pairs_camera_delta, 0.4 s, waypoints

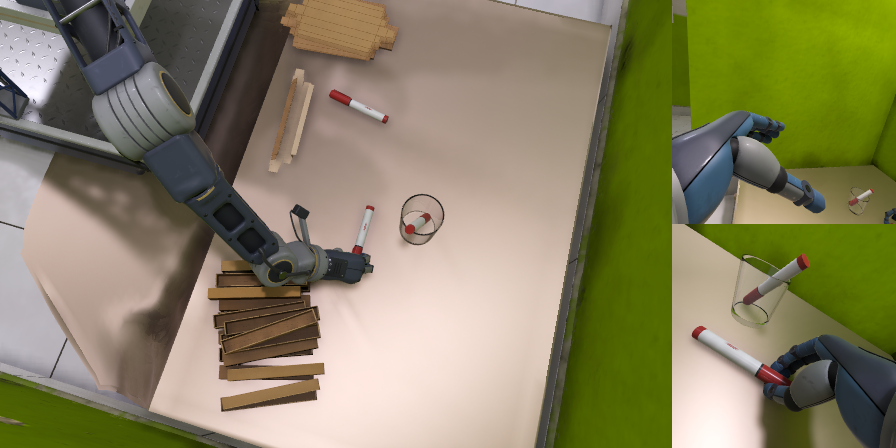R 37 66 1106, 23 -3 97, 94 26 -21, 12, tips 13 26 104, 19 51 105, 5 52 105, -8 34 50. L 54 -654 837, 4 99 14, -96 0 28, 81, tips 13 10 103, 18 -89 104, 3 -89 105, -11 -90 102. Camera 1091, -2 -30 -95

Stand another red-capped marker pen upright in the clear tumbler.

R: position x=+2 y=-11 z=-32 rotation rx=-2.8 ry=-0.6 rz=-0.9 grip=-12 thumb thumb_x=+2 thumb_y=+18 thumb_z=-7 index index_x=-1 index_y=-10 index_z=-3 middle middle_x=+0 middle_y=-8 middle_z=-3 ring ring_x=+0 ring_y=+1 ring_z=-3 | L: position x=+0 y=+0 z=+0
